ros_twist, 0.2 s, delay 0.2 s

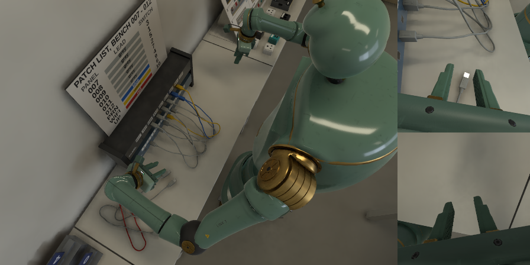R 376 -298 156, 16 8 -98, 42 -91 0, 33. L 437 294 91, -19 -68 -71, -96 27 1, 33. Base. Camera 165 437 998, 21 -35 -91, -88 -47 -2

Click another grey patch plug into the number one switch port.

right_twist: {linear: {x: 0.000, y: 0.000, z: 0.000}, angular: {x: 0.00, y: 0.00, z: 0.00}}
right_gripper: {position: 0.033}
left_twist: {linear: {x: -0.007, y: 0.021, z: -0.054}, angular: {x: 0.00, y: -0.01, z: -0.15}}
left_gripper: {position: 0.033}
cmd_vel: {linear: {x: 0.000, y: 0.000}, angular: {z: 0.00}}
